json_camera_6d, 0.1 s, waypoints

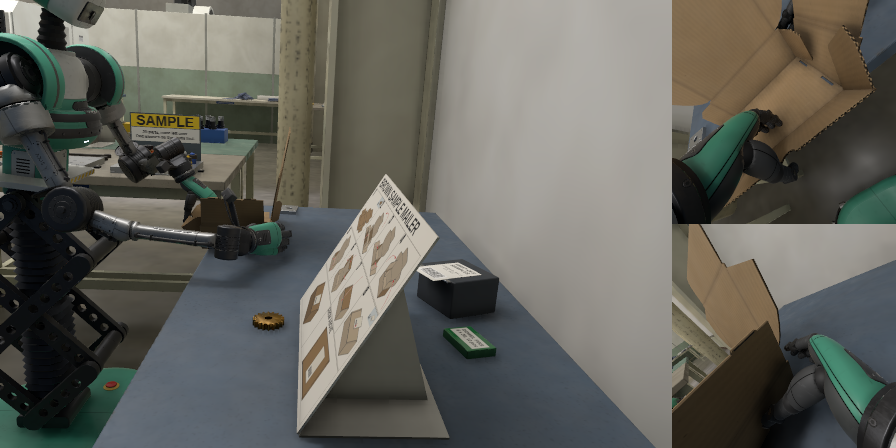R -189 24 1364, -30 6 95, 94 -12 31, 96, tips 13 -13 122, 21 106 124, 4 106 125, -12 107 122, -27 101 104. L -374 8 1503, -15 95 26, -99 -15 -2, 73, tips 16 -21 124, 20 -106 122, 4 -111 120, -12 -111 120, -27 -106 101. Base. Camera 1232, 6 -97 -26
{"right": {"position": [-0.189, 0.024, 1.364], "rotation": [-0.130, -0.991, 0.022, 0.944, -0.118, 0.307], "gripper": 0.096, "thumb": [0.013, -0.013, 0.122], "index": [0.021, 0.106, 0.124], "middle": [0.004, 0.106, 0.125], "ring": [-0.012, 0.107, 0.122], "little": [-0.027, 0.101, 0.104]}, "left": {"position": [-0.374, 0.008, 1.503], "rotation": [-0.024, 0.258, -0.966, -0.988, -0.153, -0.016], "gripper": 0.073, "thumb": [0.016, -0.021, 0.124], "index": [0.020, -0.106, 0.122], "middle": [0.004, -0.111, 0.120], "ring": [-0.012, -0.111, 0.120], "little": [-0.027, -0.106, 0.101]}, "base": [0.000, 0.000, 0.000]}

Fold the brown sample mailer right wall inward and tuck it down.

{"right": {"position": [-0.192, 0.019, 1.370], "rotation": [-0.140, -0.990, 0.021, 0.947, -0.128, 0.295], "gripper": 0.096, "thumb": [0.015, -0.012, 0.123], "index": [0.021, 0.106, 0.124], "middle": [0.004, 0.105, 0.125], "ring": [-0.012, 0.106, 0.122], "little": [-0.028, 0.105, 0.102]}, "left": {"position": [-0.379, 0.018, 1.508], "rotation": [-0.026, 0.271, -0.962, -0.971, -0.235, -0.040], "gripper": 0.061, "thumb": [0.016, -0.022, 0.124], "index": [0.021, -0.093, 0.126], "middle": [0.004, -0.104, 0.122], "ring": [-0.012, -0.111, 0.120], "little": [-0.028, -0.108, 0.100]}, "base": [0.000, 0.000, 0.000]}
